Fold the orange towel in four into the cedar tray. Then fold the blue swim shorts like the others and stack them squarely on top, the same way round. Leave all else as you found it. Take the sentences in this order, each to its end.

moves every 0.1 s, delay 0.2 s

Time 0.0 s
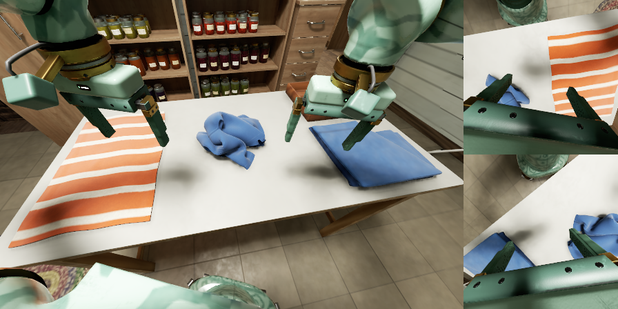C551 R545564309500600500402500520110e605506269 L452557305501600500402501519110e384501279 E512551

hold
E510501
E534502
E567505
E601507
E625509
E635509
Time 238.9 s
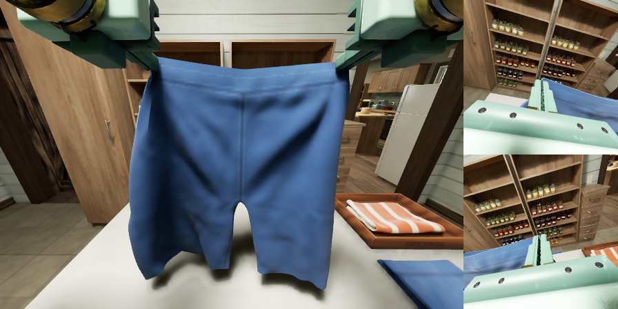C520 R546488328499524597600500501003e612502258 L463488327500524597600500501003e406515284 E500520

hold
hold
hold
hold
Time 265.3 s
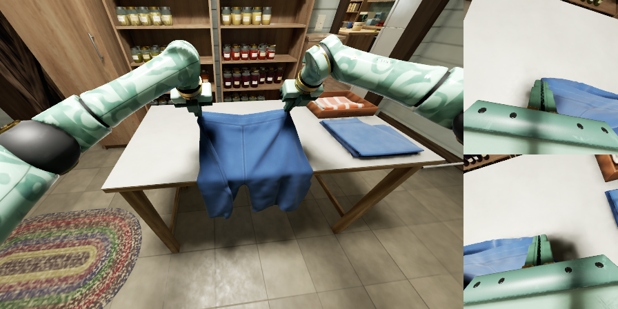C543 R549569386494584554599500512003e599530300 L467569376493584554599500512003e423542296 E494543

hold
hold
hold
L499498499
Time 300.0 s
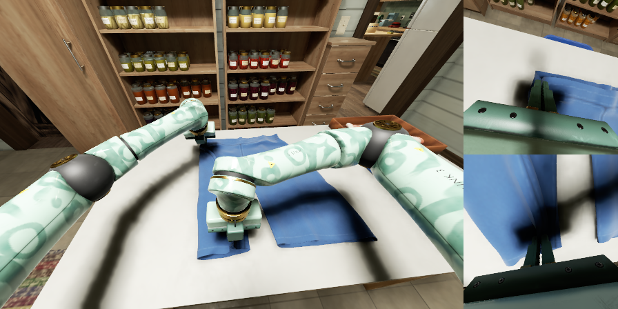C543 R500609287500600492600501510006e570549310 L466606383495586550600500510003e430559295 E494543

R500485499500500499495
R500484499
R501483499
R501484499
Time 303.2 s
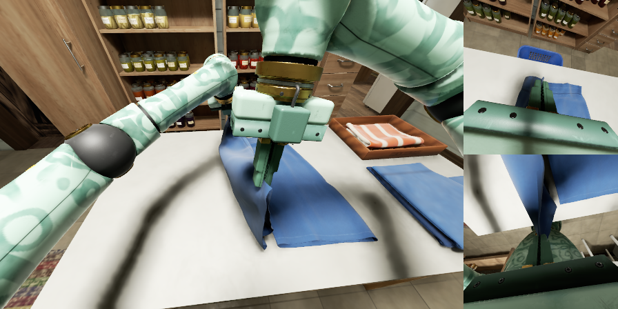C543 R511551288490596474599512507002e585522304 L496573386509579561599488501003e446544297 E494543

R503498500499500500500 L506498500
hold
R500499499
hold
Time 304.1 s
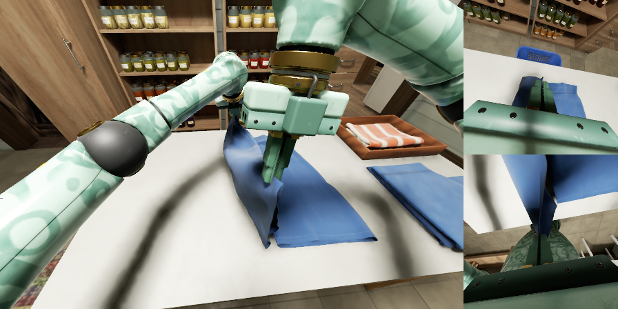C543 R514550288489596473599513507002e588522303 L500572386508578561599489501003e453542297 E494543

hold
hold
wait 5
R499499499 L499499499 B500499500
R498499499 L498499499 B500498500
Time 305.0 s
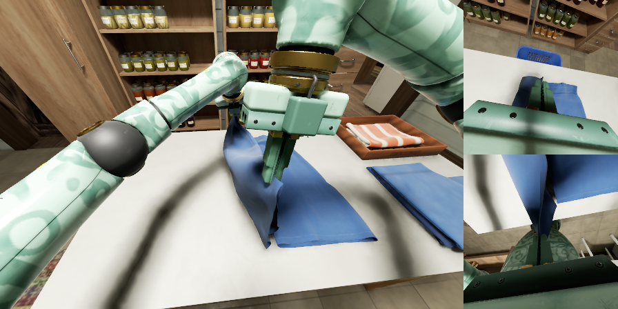C543 R514550288489596473599513507002e588522303 L500572386508578561599489501003e453542297 E494543

R497499499 L497499499 B500497500
R496500499 L496499499 B500496500
R494500499 L494499499 B500495500
R494499499 L493499499 B500494500
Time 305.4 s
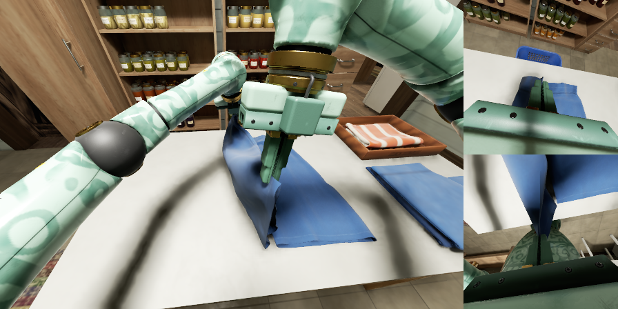C543 R513550288489596473599513507002e587522303 L499572386508578562599489501003e451542297 E494543

R493499499 L493499499 B500493500
R492499498 L492499499 B500492500
R491500498 L491499499 B500491499
R490499498 L490499498 B500490499
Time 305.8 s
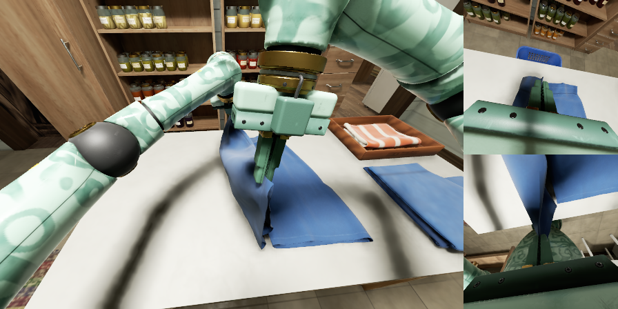C543 R510550288489596473599513507002e584521304 L496572386508578561599489501003e448543297 E494543

R489499498 L489499498 B500489500
R488499498 L488499498 B500488500
R488499498 L487499499 B500488500
R487499498 L487499498e486499501 B500487500
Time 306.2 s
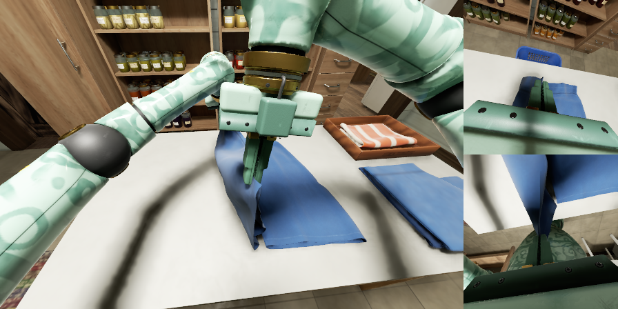C543 R506550287489596473599513507002e580521305 L492572386508578562599489501003e443544297 E494543

R486499498 L486499498 B500486500
R486500497 L485499498 B500486500
R486500497 L486499498500500500500 B500485499
R484499498 L484499498 B500484499
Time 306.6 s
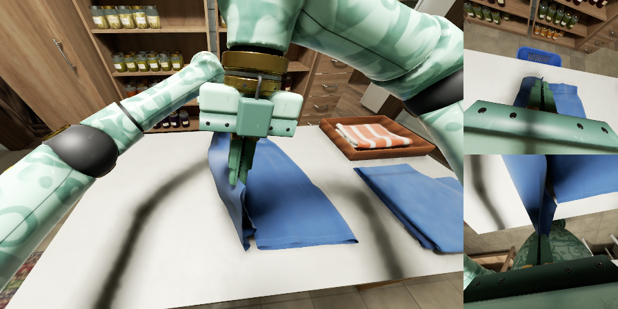C543 R500550287490596473599513507002e575520306 L486572385508578561599489501003e437544297 E494543

R484499498 L484499498 B500484500
R484499498 L483499498 B500484500
R483499497 L482499498 B500483500
R483499497 L483499498 B500483499
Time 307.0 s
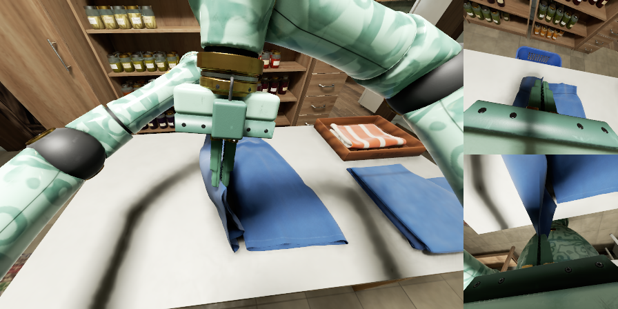C543 R494550286489596473599513507002e568520307 L480572384508578561599489501003e431546297 E494543

R483500497 L483499498 B500483499
R482500498 L481499498500499500500 B500482500
R482500498 L481500498 B500482500
R483499497 L483499498 B500482500
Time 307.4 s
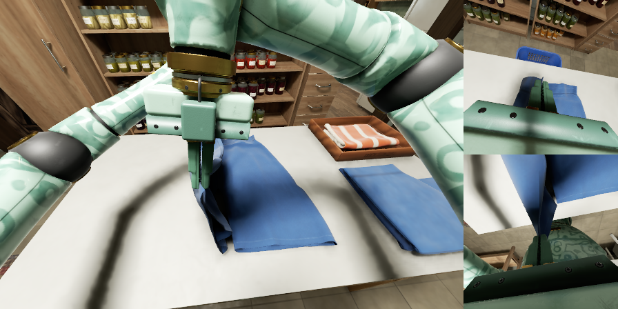C543 R486550285490596473599513507002e561519307 L472572383508578561599489501003e424547296 E494543

R482499497 L482499498 B500482499
R482499497 L482499497 B500482500
R482499497 L482499497 B500482500
R482499497 L481499498 B500482500
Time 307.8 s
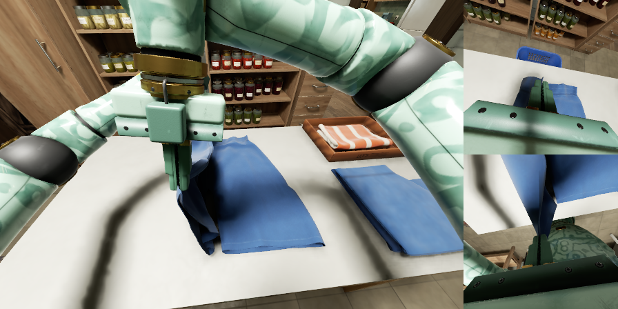C543 R479550284490596473599513507002e554518307 L465572383507579561599489502003e418548294 E494543

R483499497 L483499498 B500483499
R483499498500499501500 L483499498 B500483499
R483500498e482501497 L483499498 B500483500
R484500497e482502497 L483499498 B500483500
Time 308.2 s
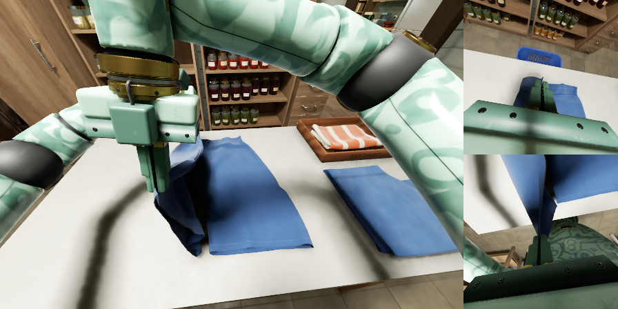C543 R472550283490596473599513507002e547517306 L458572382507579561599489502003e413549292 E494543

R484499497 L483499498 B500484499
R484499497 L484500498 B500484499
R485499498 L485499498 B500485500
R486500498 L486499497501500500500 B500486500
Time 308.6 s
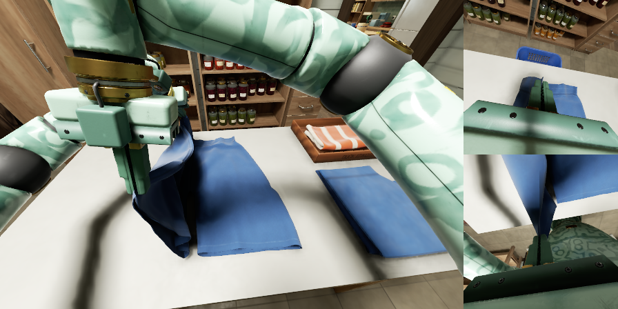C543 R465550283489596473599513508002e540518304 L450572381507579561599489502003e408549290 E494543

R486499497 L486499498 B500486500
R487499497 L486499498 B500486500
R489499498 L488499498 B501487500
R488500498 L488499498 B501488499
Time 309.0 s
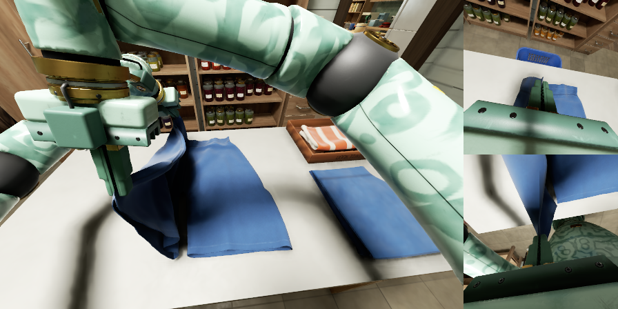C543 R459550282489596473599513508002e534517302 L444572380507578562599489502003e404550288 E494543

R488500498 L489500499 B500489500
R490499498 L490499499 B500490500
R492498498 L491498498 B500491500
R492499499 L492499498 B500492500
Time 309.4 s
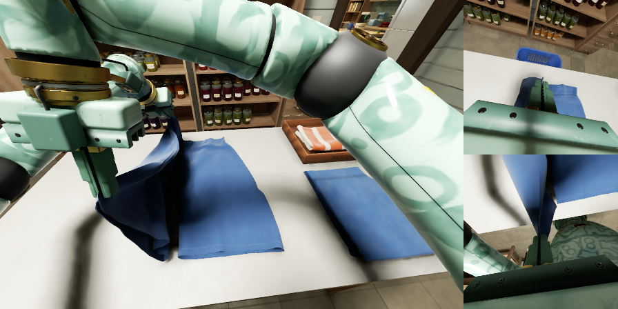C543 R454550281489596473599513508002e530516300 L439572379507578562599489502003e401550286 E494543

R493500499 L492500499 B500493500
R494500498 L493499499 B500494500
R495499498 L495499499 B500495499
R496499498 L497499499 B500495499
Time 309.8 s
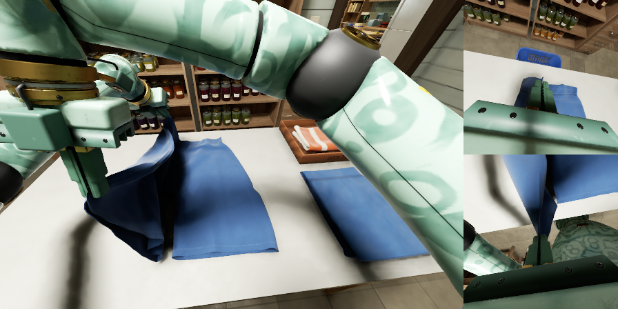C543 R451550281489596473599513508002e527516298 L436572379507578562599489502003e399551285 E494543

R497499499 L497499499
B500498500
R498500499
hold
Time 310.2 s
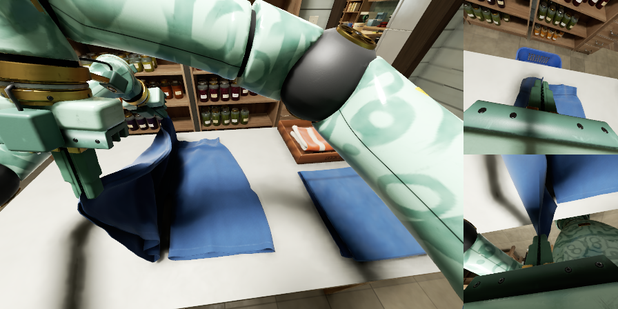C543 R449550281489596473599514508002e525516297 L434572379507578562599489502003e398551284 E494543

L500499499
R500499499
hold
hold
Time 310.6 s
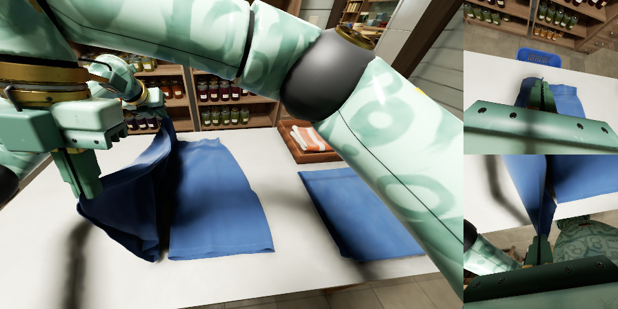C543 R449550281489596473599513508002e525516297 L434572379507578562599489502003e398551284 E494543

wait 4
R501499499
R502497499 L501498500
R503495499 L502498500
R503494499 L503497501500500501500
R503494499 L503497501500499501500
R503494499 L503497501
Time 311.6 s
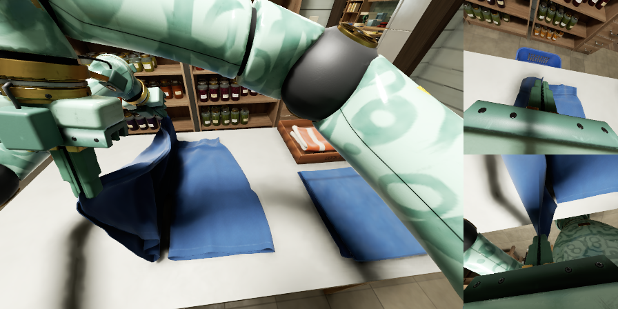C543 R449549281489596473599513508002e525515297 L434572379507578562599489502003e398551285 E494543

R503494499 L502498500
R503494498 L502498500
R503494498 L502498501500500501500
R503494499 L502497501
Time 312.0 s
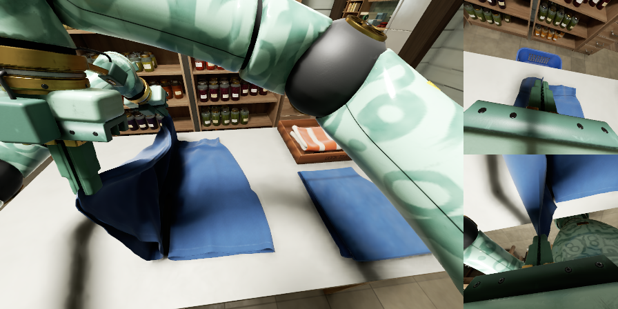C543 R450547280489596473599513508002e526514297 L435571380506578562599490503003e400550285 E494543

R503494499 L502497501501499501500
R503494499 L502497500
R503494498 L503497500
R503494498 L503497501
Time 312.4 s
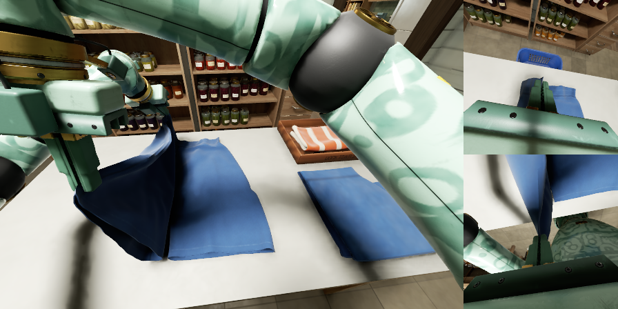C543 R451545280489596473599513508002e527512297 L436571380505578562600491503003e401549286 E494543

R502495499
R502497499500501500500
R501498499
hold
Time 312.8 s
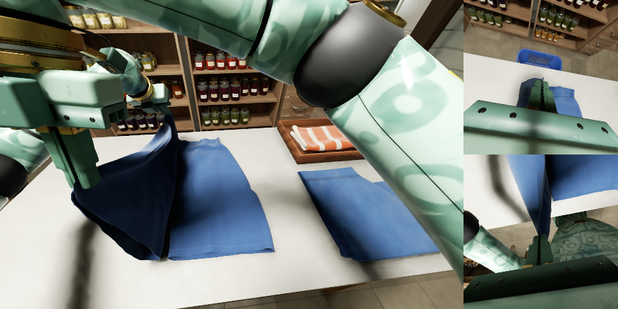C543 R452543280489596473599513508002e528511297 L437570381505578562600491504003e401549287 E494543

hold
hold
hold
hold
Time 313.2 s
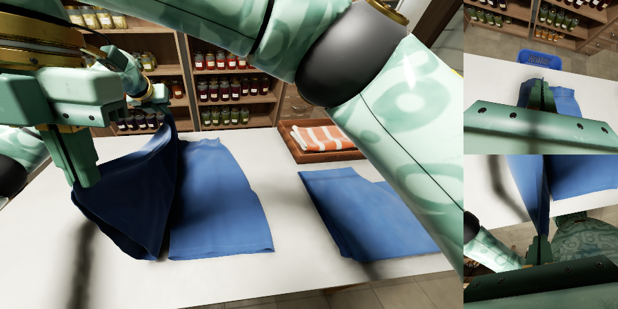C543 R453542280489596473599513507002e528511297 L437570381505578562600491504003e401549287 E494543

hold
hold
hold
hold
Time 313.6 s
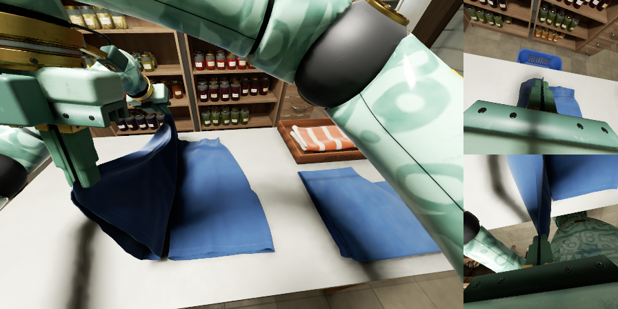C543 R453542280489596473599513507002e528511297 L437570381505578562600491504003e401549287 E494543

hold
hold
hold
hold
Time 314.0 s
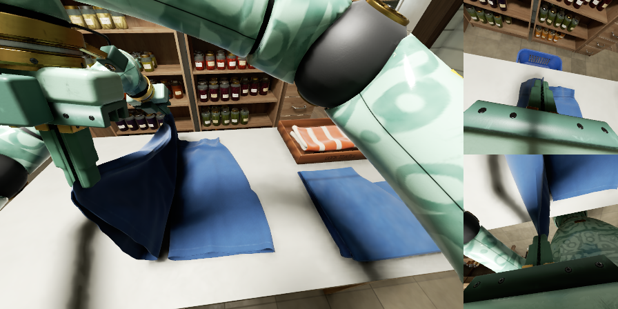C543 R453542280489596473599513507002e528511297 L437570381505578562600491504003e401549287 E494543

hold
hold
hold
hold
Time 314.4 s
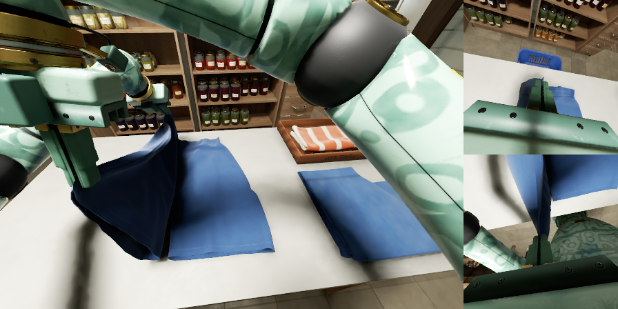C543 R453542280489596473599513507002e528511297 L437570381505578562600491504003e401549287 E494543

hold
R506500500 L505499500500499501500
R513501500500500501500 L509499501500498502500
R521502501500500502500 L515499501499498503500
R526502502500500502500 L518500501499498503500
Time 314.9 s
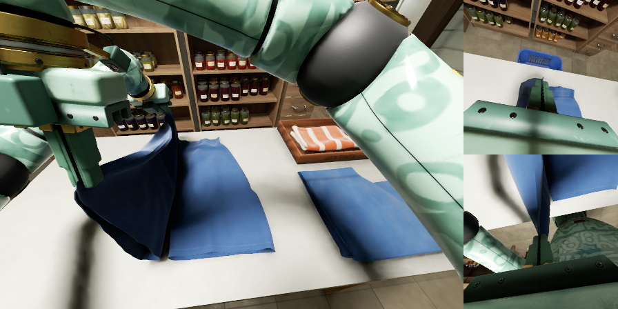C543 R454543280489596473599513507002e529511297 L438570381503578562600492505003e402549287 E494543

R527503502 L519501502500497504500
R527505502499500501500 L518501502500497504500
R526506501499500502500 L518500502500497503500
R526507501500501502500 L518501501500497503500
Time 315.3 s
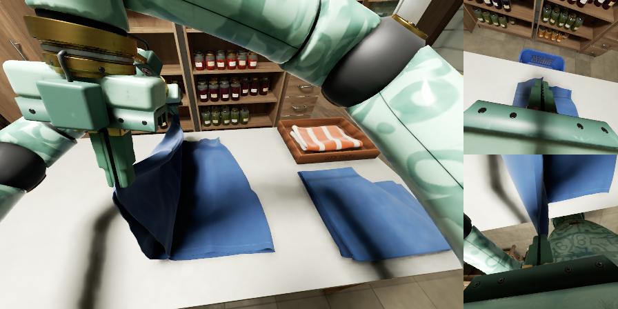C543 R464544281486595473598516507002e539514302 L445570382497579561600497508003e408547290 E494543

R526508502500501502500 L518503501500498504500
R525509502500500502500 L517503501500498503500
R525512501501500503500 L517505502500498503500
R524514501501501503500 L516506502501498503500
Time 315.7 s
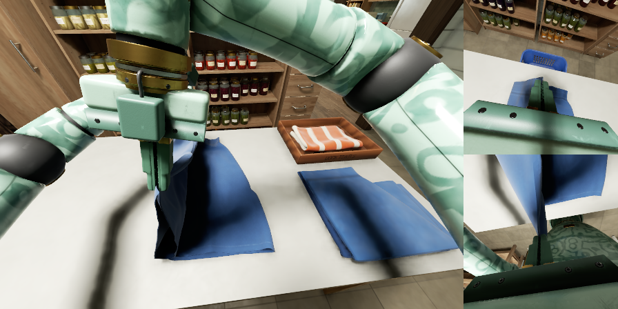C543 R474547282483595473598519505002e551518307 L451571383492579561599501512003e415546293 E494543

R523515502501501502500 L516508501501498503500
R522515502501500502500e525519503 L516509501501497503500
R522516501501500503500e526519501 L515509502500497503500
R522517501501501503500e527520500 L515509502500498503500
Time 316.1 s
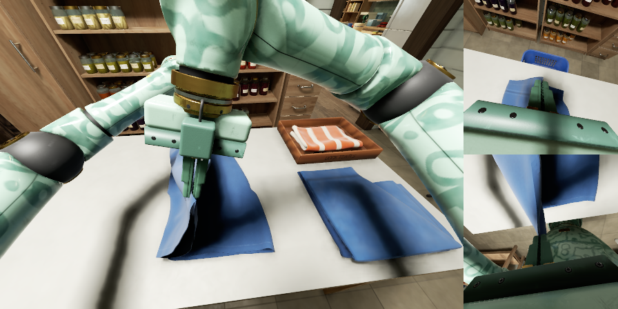C543 R485553284478594475597524505002e563525309 L459575384486578561599506515003e422546295 E494543

R521517501501501503500e527517498 L514509501501498503500
R520518501500501503500 L513510500501498503500
R520518501500500503500 L512510501501498503500
R519519501501500503500 L513511501500498503500
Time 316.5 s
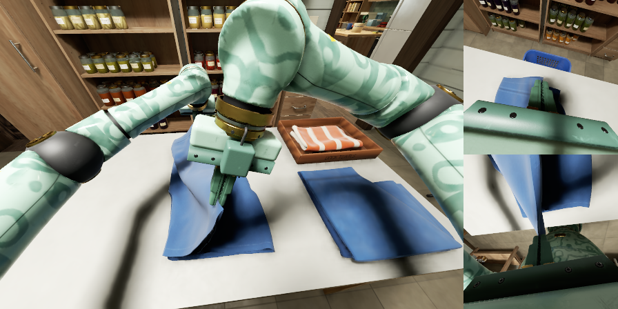C543 R494561284473593476596529504002e574533309 L465579385481577561598510518003e430547297 E494543

R519520501501501503500 L512512501500497503500
R518520501501501503500 L512512501501498502500
R516518501501501503500 L510511501501498502500
R513516501501500502500 L508509501501498502500
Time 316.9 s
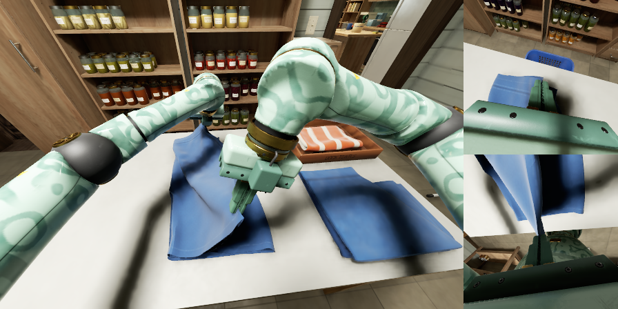C543 R501568285469592477594533504002e586540306 L469583386476576560597513521003e438548297 E494543

R509513500501500502500 L506507500
R507509500 L504505500500499501500
R503504500
L501500499
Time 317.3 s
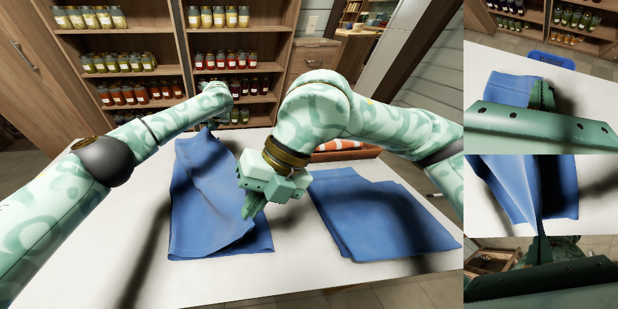C543 R507576286465591478593536504002e594546303 L473588387473575560596516524003e443550297 E494543

hold
hold
hold
hold
hold
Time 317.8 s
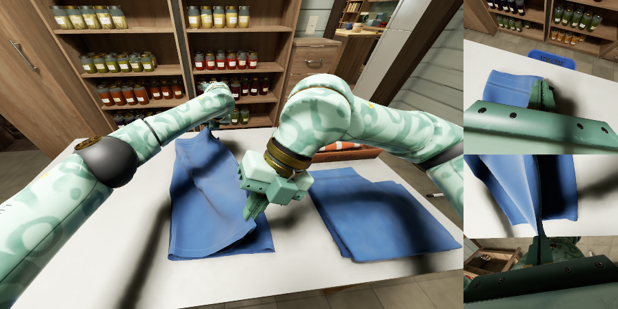C543 R507576286465591479593536504002e596547302 L473588387472575560596516524003e445550297 E494543

hold
R503503499500500501500 L502502500500500501500
R506508500500501502500 L503504500
R510513500500501503500 L506507500
R511517500501501504500 L507509500501499501500
R512519500501501504500 L507511501
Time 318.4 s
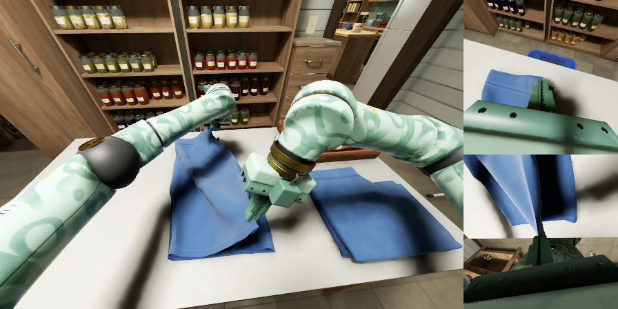C543 R508578286464591479593538503002e598548301 L474589387472575560596517524003e446550297 E494543

R512519501501501504500 L507511501
R511519500501501504500 L506511500500500501500
R510519500501501504500 L506511500
R510519500501501504500 L506511500500499501500
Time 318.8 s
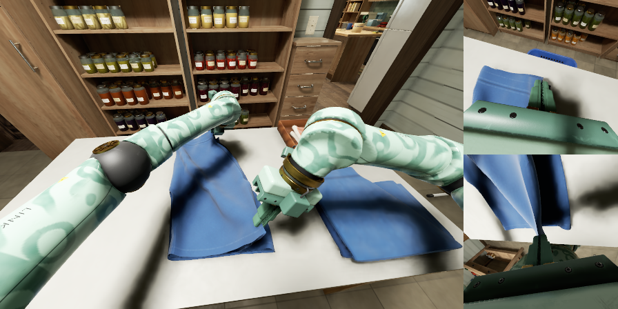C543 R514587286458588480590544502002e606554295 L477594388470574560595518525003e451552296 E494543

R510520500501501503500 L506511500500499501500
R510520500501500503500 L506512499500499502500
R509520500501500504500 L505512499500499502500
R509518500 L505510500
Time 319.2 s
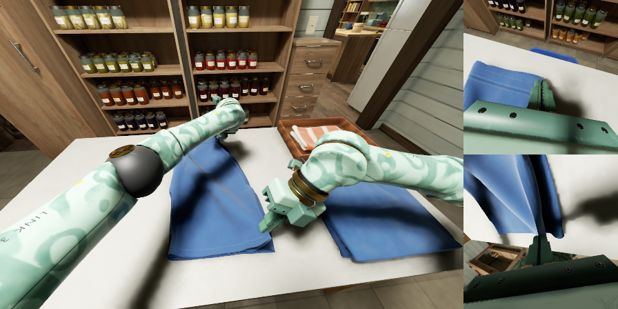C543 R518595287453586482588548502002e614558287 L479599388469574559595519526003e457553295 E494543

R507516500500501503500 L504508500500499501500
R505512500 L502506499
R504508499500500502500 L502504499e521497492
R502504499501500501500
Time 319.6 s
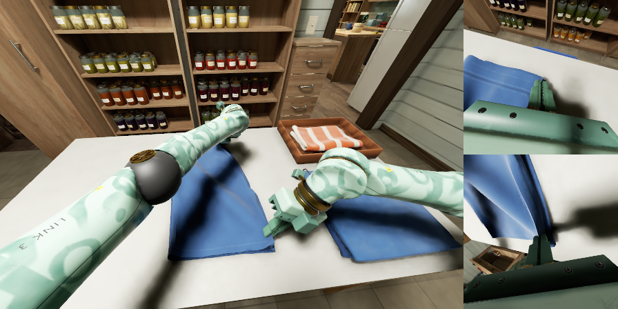C543 R521603287449584482585552501002e619561280 L481604388466574559594521527003e466554292 E494543

hold
hold
R499499500 L499500499500499500500
hold
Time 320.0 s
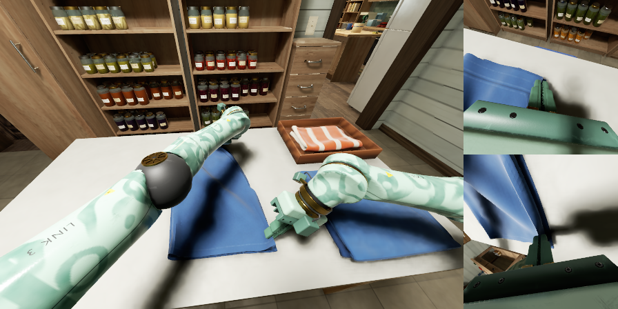C543 R522605287448584483585553502002e621562278 L481605388466573559594521527003e471553290 E494543

hold
R500499500500500500510 L500499500500500500510
R500499500500500500513 L500498500500500500513e497500502
R500498499
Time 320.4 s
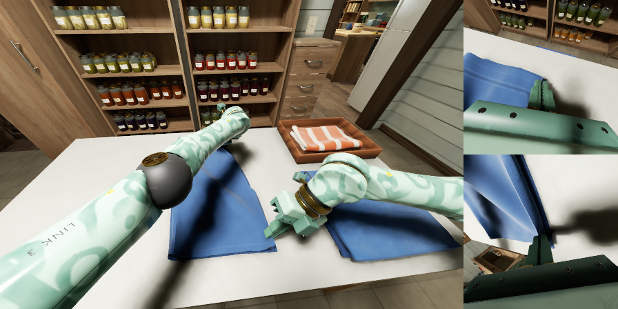C543 R522605287448584483585553502002e620562278 L481605388466573559594521528008e471553290 E494543

R500498499500500500508 L499498500500500500508
L500497499
R500498500 L500497499
hold
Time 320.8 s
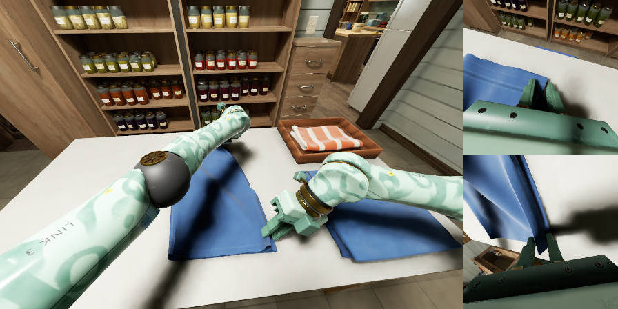C543 R522604287448584483585553502023e621562278 L481604388466574558594521528024e470553291 E494543

hold
hold
R504491500 L502492496
R509482501500500500505 L505484492500500500505
R511476503499502499500 L504477486500498498500
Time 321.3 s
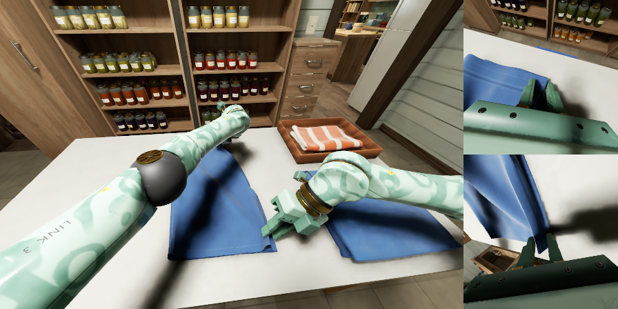C543 R522604287448584483585553502023e621562278 L481604388466574558594521528024e469553291 E494543

R509476504498505497509 L502475482499496495512
R505479507497509495500 L494475479498493491500
R501482509496513493508 L487477478496491488508
R499486511495515492500 L479480477496489486500e460504503
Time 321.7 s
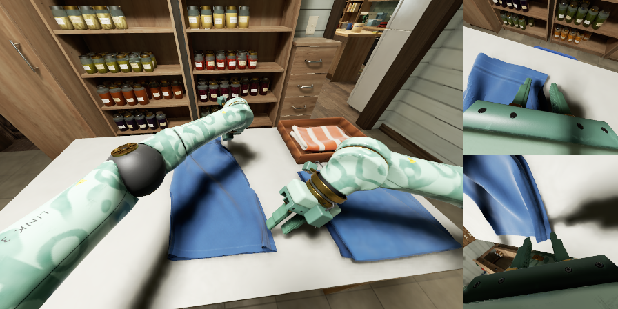C543 R526595289449584483586552498038e623557277 L483596383467575558594518530037e456552295 E494543

R498488512495515492508 L474481476496488486509e458505501
R498490514495515492500 L471484476496488486500
R498490514495514492508 L471486476496488486507
R499491514495514492500 L474489476495488486500
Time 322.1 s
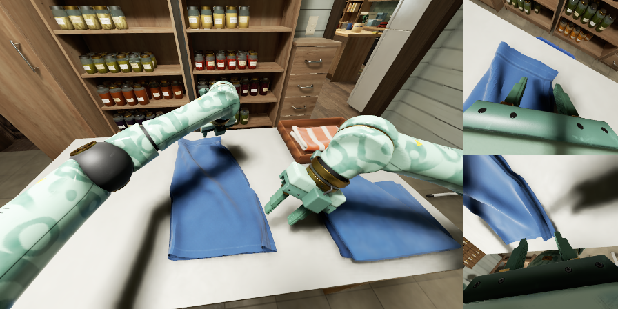C543 R526589293455588488588542478054e620554282 L476588373474582550590502543054e439553297 E494543

R498491514496515492505 L478490476495487486506
R497492514497516493500 L481492477494486488500
R496492515497516494506 L483494477493485490505
R495493514497516494500 L484494477493485491500
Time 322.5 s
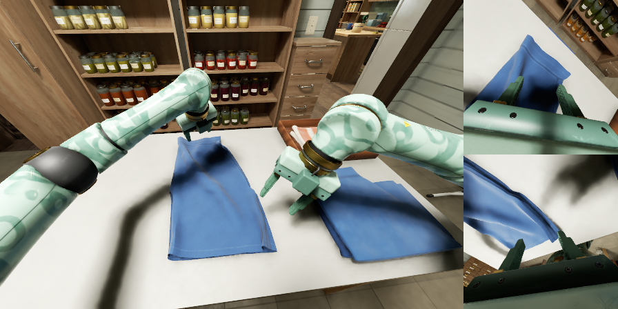C543 R525586299462592489586531459067e614551289 L467583365483588544582488556067e423554295 E494543

R493492514498516494505 L484494476494485490506
R492493514498516494500 L485494477494485490500
R491493515498516494506 L485495477493485490505
R489494516498516494500 L486496477493485490500
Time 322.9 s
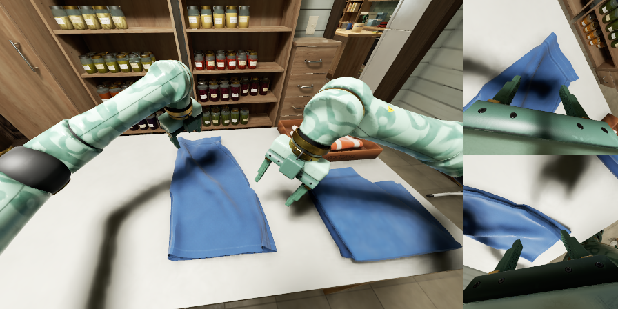C543 R523582305470595494575520436078e608548294 L459580354490594533563481575078e413551292 E494543

R488494516498516494505 L487496477493485490506
R487494515498516494500 L488496477493485491500
R487495515498516494504 L489497478493485491504
R487496515498515495500 L490498480494486491500
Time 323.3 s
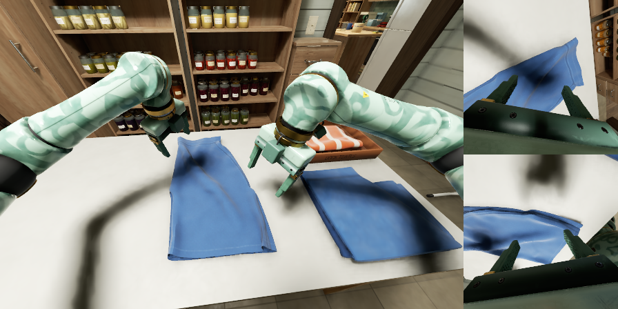C543 R519580312477597497559511420089e600545300 L454579345498597524543479588089e403548288 E494543

R489497513499512496500 L492498483495488492500
R491497509499509497500 L495498486496491494500
R494498507500507498500 L497499490497494496500
L498500495498497498500
